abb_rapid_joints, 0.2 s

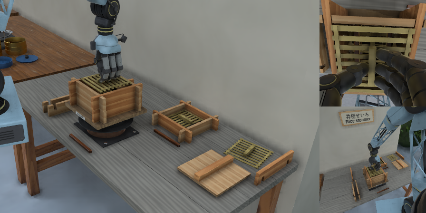R joints -8 16 16 125 -7 39 104, 528 195 257, 1 1 -100, 25 -97 0, 9, tips 0 -19 175, 30 14 178, 0 14 178, -30 14 178. Torso joints 473. Base. Camera 79 -1117 847, 42 78 -46, 89 -44 6
MoveAbsJ [-8.4,16.3,16.0,124.6,-6.7,39.3,104.4], vmax, fine, tool0;
g_MoveTo 9.3;
Set_thumb [0.0,-18.6,175.1];
Set_index [30.3,13.5,178.0];
Set_middle [0.0,13.9,177.7];
Set_ring [-30.3,14.2,177.8];
Set_torso [472.8];
Set_base [0.0,0.0,0.0];

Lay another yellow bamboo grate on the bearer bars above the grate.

MoveAbsJ [-8.8,17.5,15.6,125.0,-7.3,37.9,104.9], vmax, fine, tool0;
g_MoveTo 0.0;
Set_thumb [0.0,-7.1,170.6];
Set_index [30.3,6.6,175.5];
Set_middle [0.0,7.8,175.3];
Set_ring [-30.3,8.4,175.3];
